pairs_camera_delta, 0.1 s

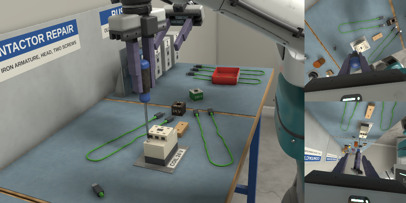R 41 -162 915, -37 74 -56, 90 11 -43, 55. L -20 -40 752, 7 91 40, 71 -33 62, 29. Base. Camera 478, -7 -91 -40

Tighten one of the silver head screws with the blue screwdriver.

R: position x=+0 y=+0 z=+0 | L: position x=+0 y=+0 z=+0 rotation rx=-2.1 ry=-26.3 rz=-11.5 grip=-29
